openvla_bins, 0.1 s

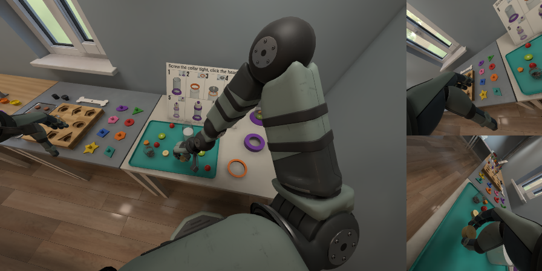R -90 100 602, -1 60 80, -92 -32 23, 25, tips 12 20 104, 20 58 105, 5 58 105, -8 34 52. L -402 8 378, 0 58 81, 34 76 -55, 81, tips 13 10 103, 18 -89 104, 3 -89 105, -11 -90 102. Base. Head -20 54. Camera 611, 0 -59 -81

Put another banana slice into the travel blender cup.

141 112 122 128 131 133 35 128 128 128 128 128 128 128 128 128 128 128 128 128 128 128 128 128 128 255 128 128 128 128 128 128 128 128 128 128 128 128 128 128 128 128 128
